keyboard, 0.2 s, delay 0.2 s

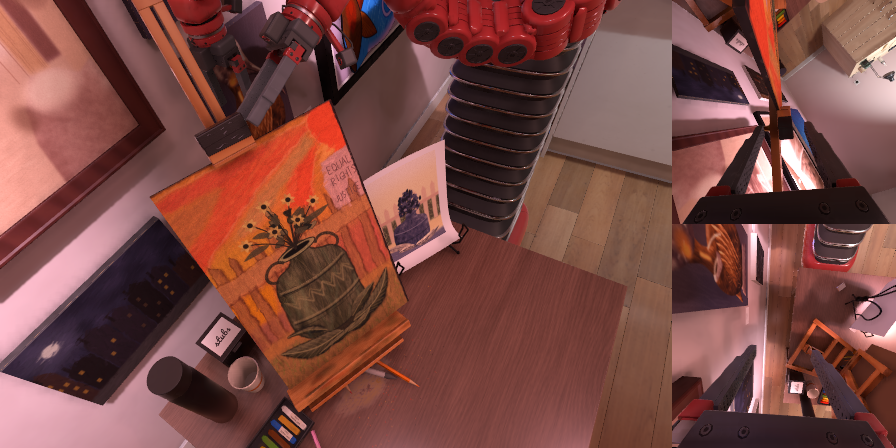R -259 434 641, 0 100 0, 85 0 -53, 80. L -170 322 449, -59 46 -67, 52 -42 -74, 58. Camera 853, -11 80 60, 99 14 0

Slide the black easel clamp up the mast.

L> x9
